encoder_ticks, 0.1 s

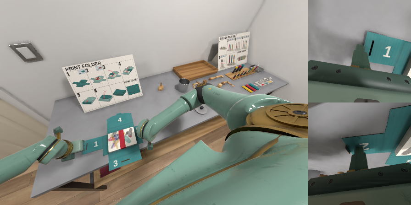R joints 62 35 -101 119 60 -115 142, 393 -169 17, 46 -23 -86, 23 96 -14, 0. L joints 78 43 -107 106 -152 71 -135, 471 196 22, 32 -2 -95, -23 -97 -6, 0. Torso joints 349. Base. Camera 126 -42 582, 55 -35 -76, -54 -84 0
2749,2452,898,3404,2732,737,3666,0,2939,2540,832,3258,323,2858,510,0,349,0,0,2048

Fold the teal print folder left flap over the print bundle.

2747,2451,895,3394,2722,753,3657,0,2934,2541,833,3248,328,2847,505,0,348,0,0,2048
